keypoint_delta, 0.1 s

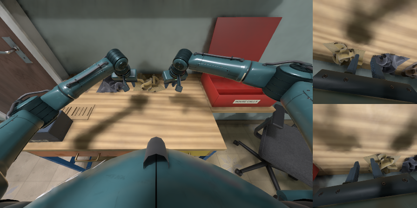R 74 394 485, -12 91 40, -95 0 -30, 33. L -148 392 487, -1 91 42, -100 -1 -1, 35. Base. Head 0 49. Camera 1287, 0 75 66, 100 0 0

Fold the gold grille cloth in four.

R486522535487499501498499496 L510522535501500499501499500 B500500500
